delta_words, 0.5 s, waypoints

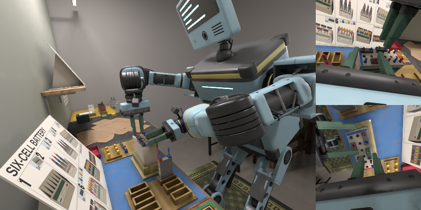R -106 233 602, 0 100 0, -90 0 -43, 22. L -58 264 572, -95 23 -19, -20 -2 98, 50. Base. Camera 408, -2 22 98, 100 10 0

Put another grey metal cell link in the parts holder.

R left 1 down 7 near 3 tipaway 0 L right 2 down 14 near 1 tipnear 1 tipright 3 close 1 B500500500
